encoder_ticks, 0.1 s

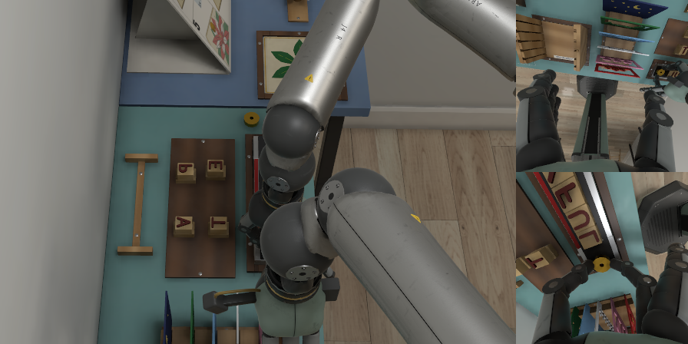R joints 104 51 -118 117 -71 -1 -4, 457 -264 36, 1 0 -100, -93 37 -1, 21, tips 0 -21 145, 23 95 136, 0 18 146, -23 95 135. L joints 131 4 -114 96 -65 39 -88, 485 -28 251, 0 0 -100, 0 -100 0, 126, tips 0 76 145, 23 -74 147, 0 -74 147, -23 -74 147. Torso joints 708. Base. Camera 597 361 1214, -9 -54 -84, -99 9 5
3226,2623,708,3381,1242,2037,2006,21,0,-21,145,23,95,136,0,18,146,-23,95,135,3541,2094,752,3139,1307,2489,1043,126,0,76,145,23,-74,147,0,-74,147,-23,-74,147,708,0,0,2048

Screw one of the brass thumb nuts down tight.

3204,2631,740,3380,1221,2030,2286,7,0,-15,143,23,91,138,0,10,144,-23,93,137,3541,2095,752,3140,1307,2489,1043,126,0,76,145,23,-74,147,0,-74,147,-23,-74,147,708,0,0,2048
